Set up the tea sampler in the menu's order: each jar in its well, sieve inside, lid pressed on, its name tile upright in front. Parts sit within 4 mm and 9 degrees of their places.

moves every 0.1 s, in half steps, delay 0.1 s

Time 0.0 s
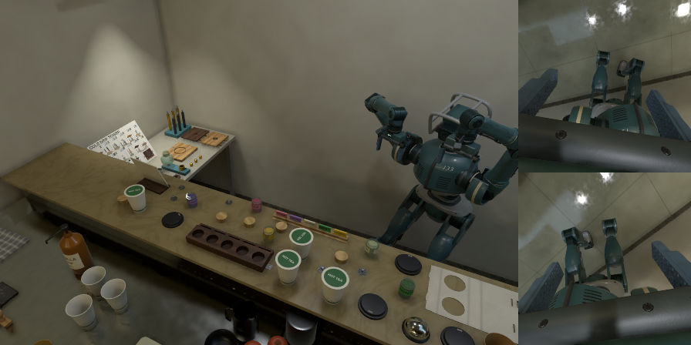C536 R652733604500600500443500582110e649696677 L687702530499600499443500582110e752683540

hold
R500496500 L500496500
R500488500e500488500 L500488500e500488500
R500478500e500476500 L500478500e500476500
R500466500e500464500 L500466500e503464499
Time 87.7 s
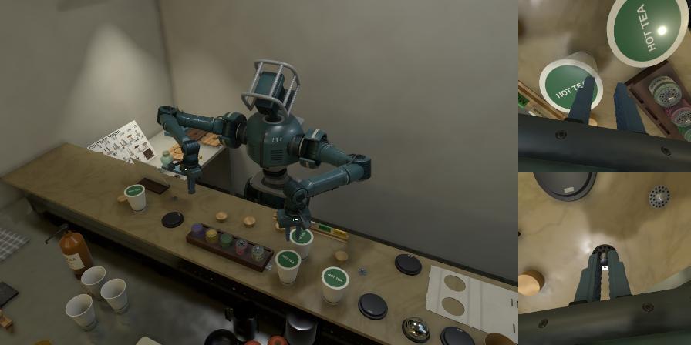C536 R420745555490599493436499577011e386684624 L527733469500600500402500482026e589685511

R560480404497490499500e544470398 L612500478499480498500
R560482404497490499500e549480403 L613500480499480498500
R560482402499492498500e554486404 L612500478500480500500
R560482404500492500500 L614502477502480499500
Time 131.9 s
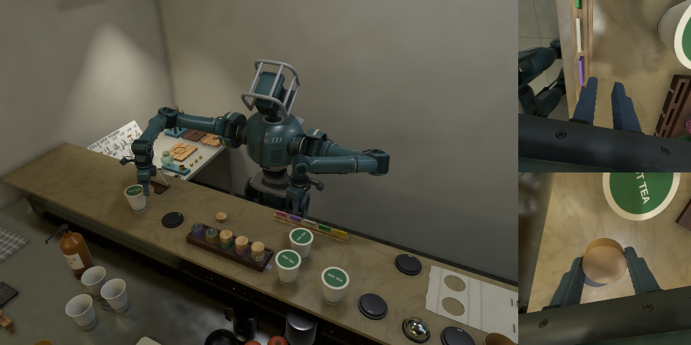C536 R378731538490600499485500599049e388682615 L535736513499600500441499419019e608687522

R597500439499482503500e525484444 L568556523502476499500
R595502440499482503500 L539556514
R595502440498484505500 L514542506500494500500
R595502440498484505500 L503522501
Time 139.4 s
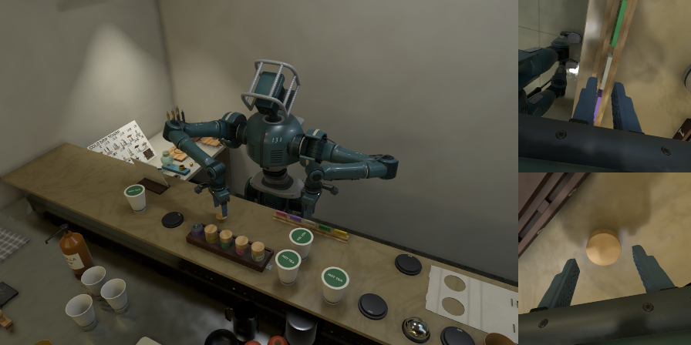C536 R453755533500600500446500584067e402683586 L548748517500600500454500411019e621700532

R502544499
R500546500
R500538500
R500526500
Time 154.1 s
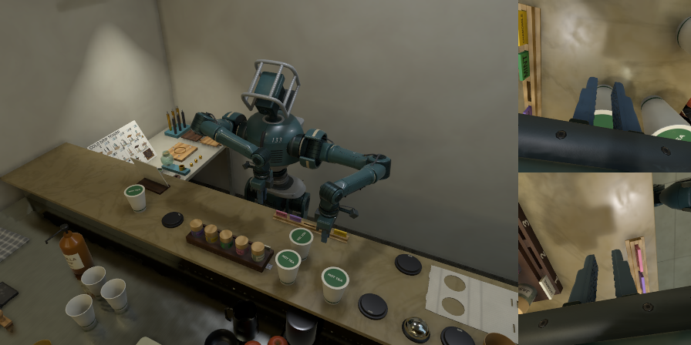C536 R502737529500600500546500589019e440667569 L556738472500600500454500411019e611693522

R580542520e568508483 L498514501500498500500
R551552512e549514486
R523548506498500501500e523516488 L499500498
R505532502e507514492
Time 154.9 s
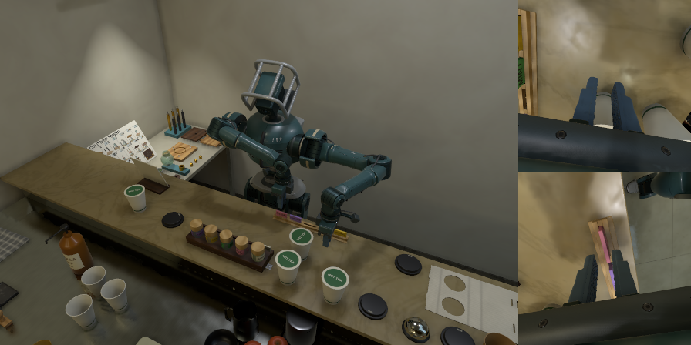C536 R519749533500600500546501589019e455671565 L556742471500600500455500411019e611693523

hold
R500516500
R500532500
R500546500502498499500
R500548500
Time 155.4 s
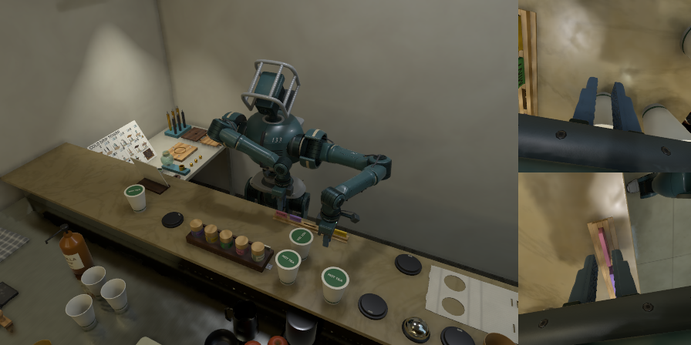C536 R519753533500600500546500589019e455672564 L556742471500600500455500411019e611693523

R500542500500498500500
R501528502
R500514500
hold
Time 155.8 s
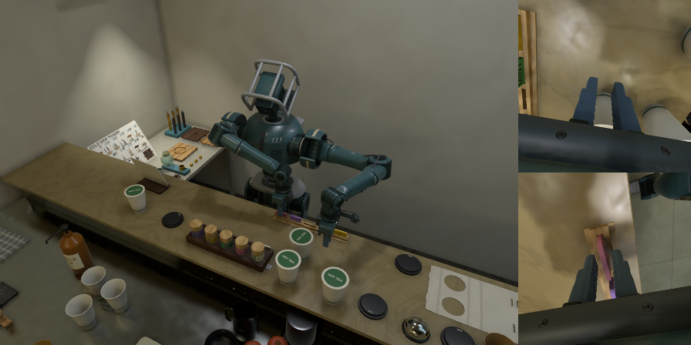C536 R520760533500600500545500589019e456676562 L556742471500600500455500411019e611693523

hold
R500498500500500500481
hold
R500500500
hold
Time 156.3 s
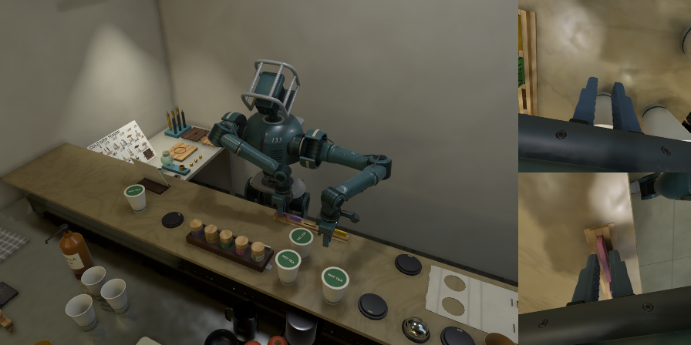C536 R519761533500600500545500589010e456676562 L556742471500600500455500411019e611693523

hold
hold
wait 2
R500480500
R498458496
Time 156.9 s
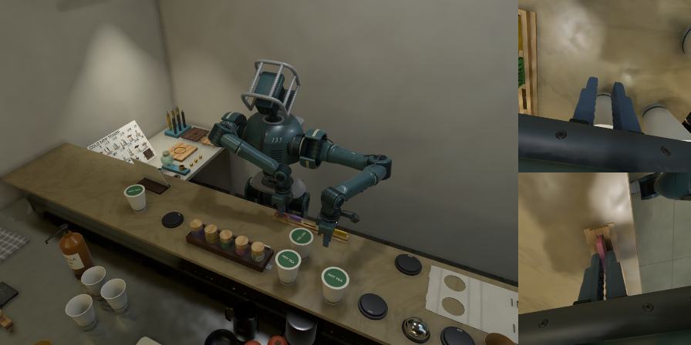C536 R519760533500600500545500589005e456676562 L556742471500600500455500411019e611693523

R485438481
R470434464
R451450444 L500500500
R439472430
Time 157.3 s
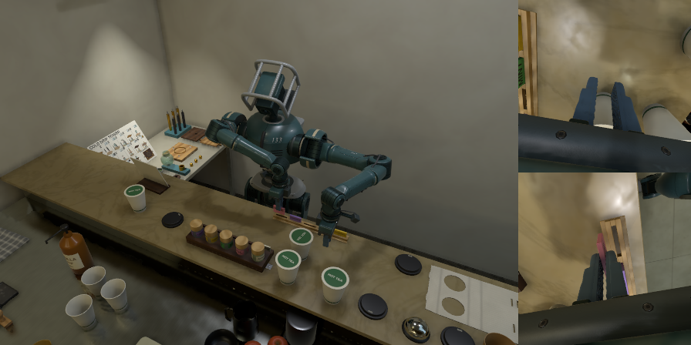C536 R515748528500600500545500589006e453673564 L556742471500600500455500411019e611693523

R432486420
R432488420
R432486420500502500500e488518495
R432488420e498520492
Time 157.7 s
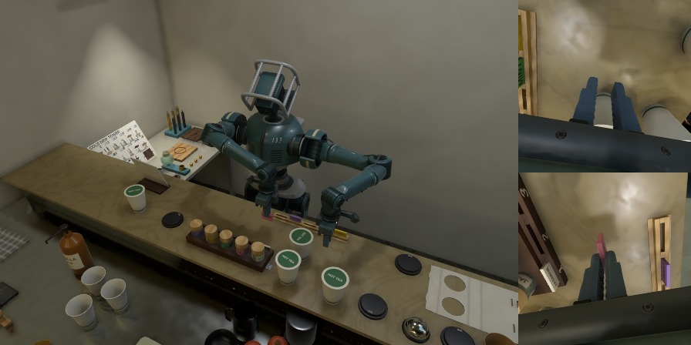C536 R502745512500600500545500589005e448676563 L556742471500600500455500411019e611693523

R432490420
R436496425
R448518439
R465540458
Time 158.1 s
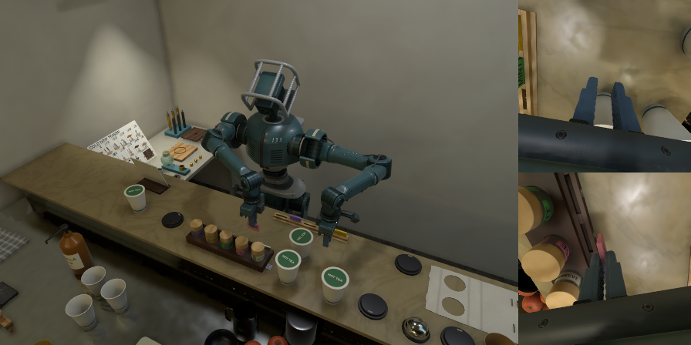C536 R488743496500600500546500589005e448682560 L556742471500600500455500411019e611693523

R482544478
R493534490
R499518498
hold
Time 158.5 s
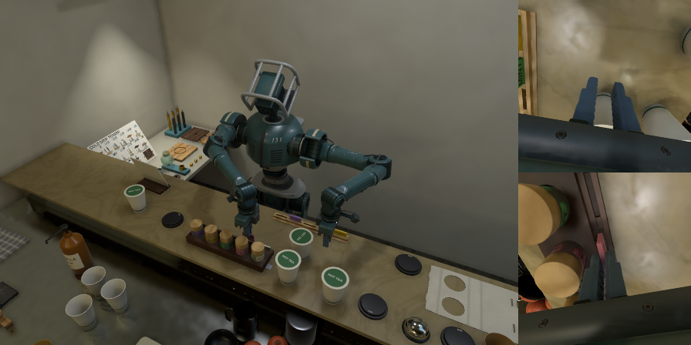C536 R484751491500600500546500589005e450689558 L556742471500600500455500411019e611693523

hold
hold
R502512499
R504526498500498500500
R504530498
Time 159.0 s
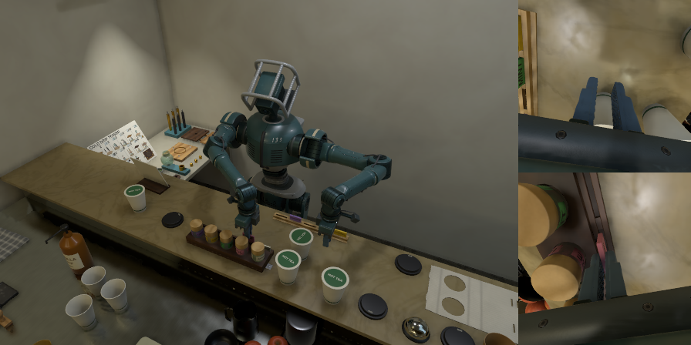C536 R485753491500600500546500589005e450689558 L556742471500600500455500411019e611693523

R502526499
R500522500
R500520500
R500512500
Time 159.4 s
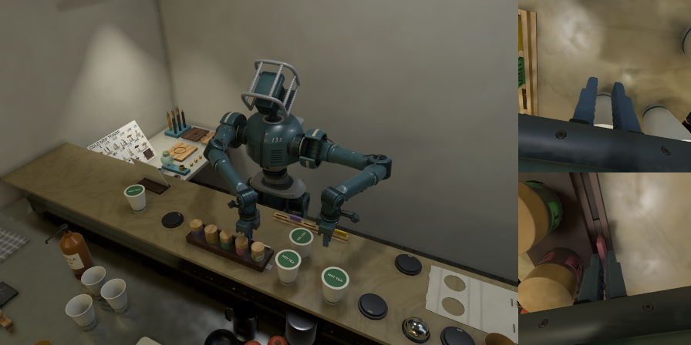C536 R485758491500600500545500589005e450692557 L556742472500600500455500411019e611693523

hold
hold
R500500500502500499510 L501478502
R500500500502500499508 L501458511
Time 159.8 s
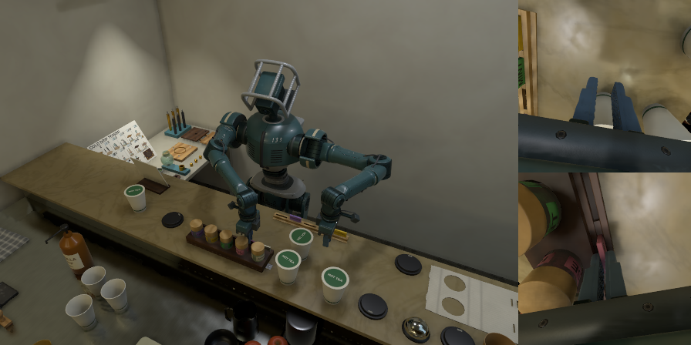C536 R485759491500600500545500589005e450693557 L556742472500600500455500411019e611693523

L504452538
R500496500 L512464571
R501476502 L515490591
R499452507 L517518599
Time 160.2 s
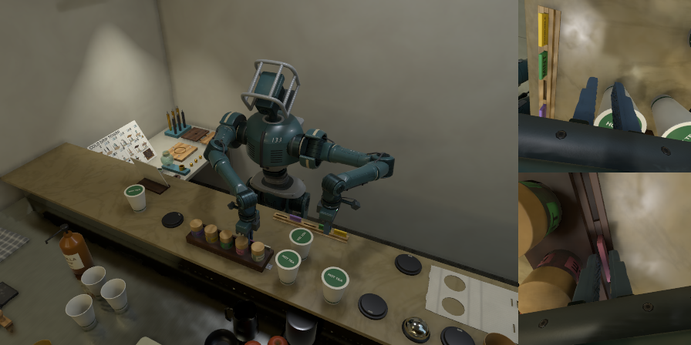C536 R485758491500600501545500589013e450693557 L558733481500600499455500411019e615693526

R490436528 L517532604
R478432554500500500540 L517536602
R470446581499500498540e416426546 L513540590
R465468597500500500540 L509544570
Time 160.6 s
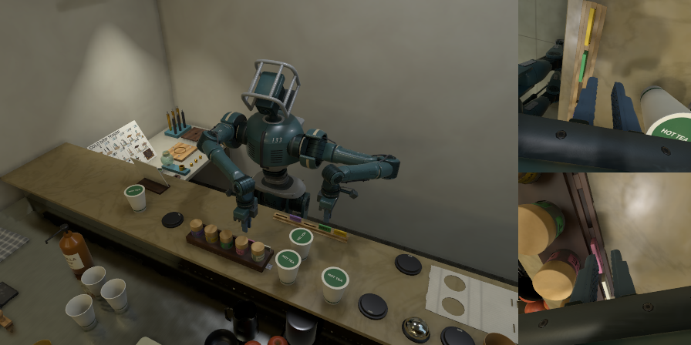C536 R482746499500600500545500589022e443684560 L561740502500600499455499411019e625702536

R462480605500500500534 L505544540
R462482605 L504536516
R462482605 L502520504
R462484605
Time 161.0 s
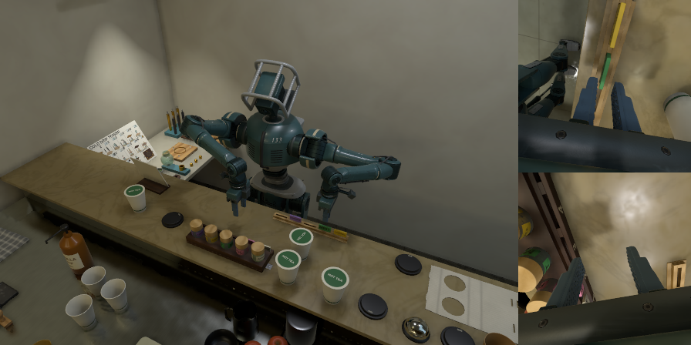C536 R474741520500600499545501589058e425672573 L563748509500600500455500411019e628708542

R462484605e439466574 L499500498500502500500
R460482606
R460482606 L500500500
R462484605
